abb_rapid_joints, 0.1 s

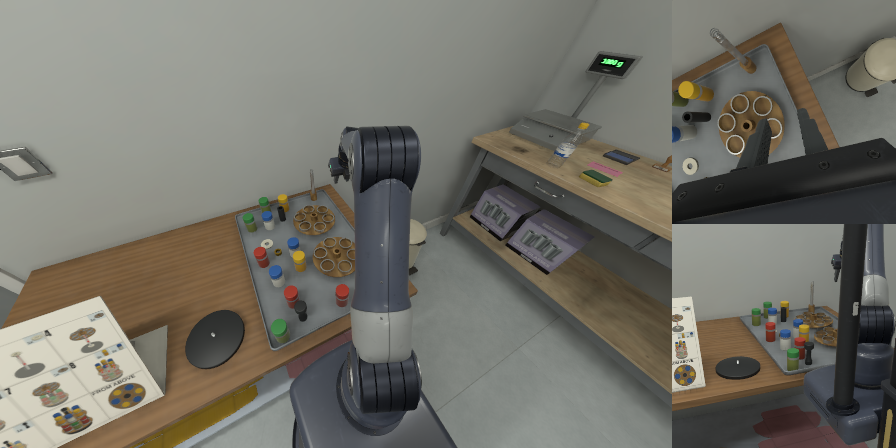R joints 23 40 64 9 48 -19, 650 -226 218, 46 -7 -89, -15 -99 0, 34. Torso joints 501. Base. Camera 14 116 708, 63 -31 -71, -45 -89 0
MoveAbsJ [23.2,40.4,64.5,8.7,48.4,-18.6], vmax, fine, tool0;
g_MoveTo 34.4;
Set_torso [500.5];
Set_base [0.0,0.0,0.0];

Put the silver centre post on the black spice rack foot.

MoveAbsJ [19.6,46.6,55.3,6.5,46.8,-12.9], vmax, fine, tool0;
Set_base [0.2,-0.3,0.0];
